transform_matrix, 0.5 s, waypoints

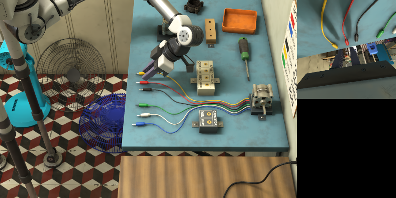R 629 -73 46, -65 4 -76, -6 -100 0, 22. Camera 684 -1260 1238, -3 67 -74, 100 0 -4
matrix: 0.760 -0.062 -0.646 0.629 -0.046 -0.998 0.041 -0.073 -0.648 -0.002 -0.762 0.046; gripper: 0.022

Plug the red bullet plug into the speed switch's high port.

matrix: 0.761 -0.061 -0.646 0.625 -0.045 -0.998 0.041 -0.079 -0.647 -0.002 -0.763 0.013
